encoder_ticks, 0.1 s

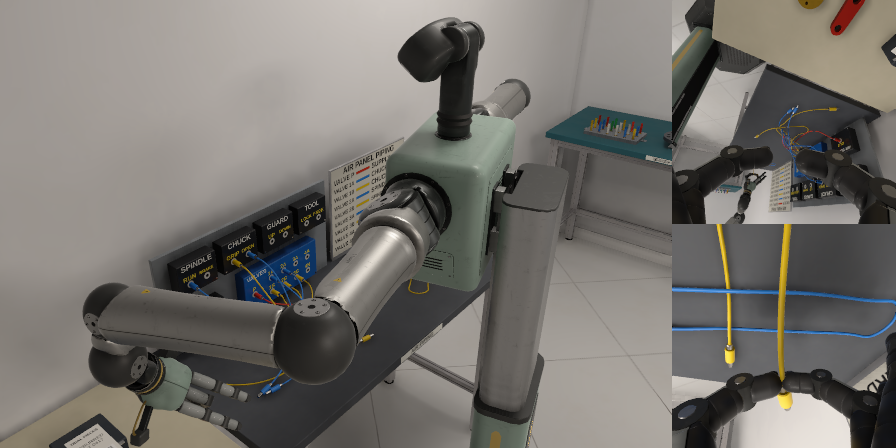R joints 64 98 -112 103 -33 -27 77, 284 -659 85, 15 -35 -92, 97 22 8, 0, tips 0 -11 129, 23 89 140, 0 6 131, -23 89 140. L joints 60 100 -64 98 -83 38 -84, 346 495 329, 5 -56 -83, 99 10 -1, 17, tips 0 18 129, 23 -103 129, 0 -16 131, -23 -103 129. Torso joints 873. Base. Camera -224 1082 1077, 38 -79 -47, -90 -43 -2
2774,3165,775,3223,1671,1741,2926,0,0,-11,129,23,89,140,0,6,131,-23,89,140,2733,3184,1325,3160,1100,2483,1095,17,0,18,129,23,-103,129,0,-16,131,-23,-103,129,873,0,0,2048

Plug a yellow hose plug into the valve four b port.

2780,3183,819,3316,1635,1710,2887,0,0,-3,125,23,85,142,0,-7,123,-23,86,142,2733,3182,1326,3159,1099,2483,1096,17,0,18,129,23,-102,130,0,-17,131,-23,-103,129,872,0,0,2048
